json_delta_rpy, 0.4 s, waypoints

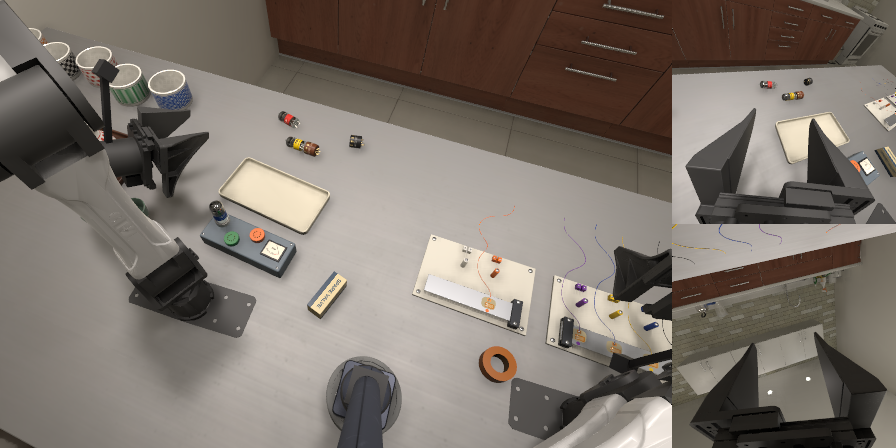R 260 -316 985, 98 17 -13, -17 99 2, 75. L 301 382 983, 73 -57 -38, -58 -81 10, 70. Camera -74 16 1446, 49 15 -86, 30 -95 0

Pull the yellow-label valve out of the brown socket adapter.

{"left": {"position": {"x": 25.4, "y": -29.5, "z": -4.6}, "rotation": {"roll": 13.1, "pitch": 4.6, "yaw": -10.5}, "grip": 0.81}}
